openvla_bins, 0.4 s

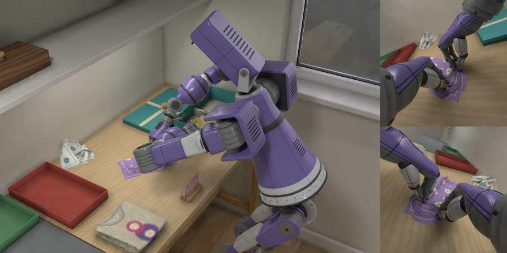R -133 115 2101, 9 93 37, -85 26 -46, 0, tips 14 40 124, 22 51 126, 4 51 124, -12 47 122. L -101 147 2045, 0 73 68, 98 14 -14, 0, tips 14 -49 124, 23 -54 127, 3 -44 123, -13 -47 121. Base. Camera 1281, 0 -83 -55

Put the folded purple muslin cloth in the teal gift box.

128 128 128 128 128 128 0 128 128 128 128 128 128 128 128 128 128 128 128 130 127 127 128 128 128 132 126 176 137 130 94 134 127 101 131 128 106 128 128 128 128
